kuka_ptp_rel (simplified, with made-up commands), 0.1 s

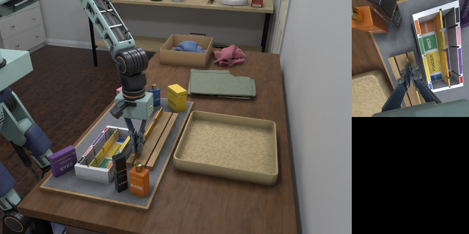R joints -11 60 -35 81 41 51 56, 603 -110 836, 1 1 -100, -100 5 -1, 3. Torso joints 384. Camera 866 -873 1420, -16 85 -51, 98 20 2

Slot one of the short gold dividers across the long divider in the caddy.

PTP_REL {A1 -0.23, A2 -0.84, A3 -0.35, A4 0.22, A5 -0.41, A6 0.60, A7 0.20}
GRIP(0.0)
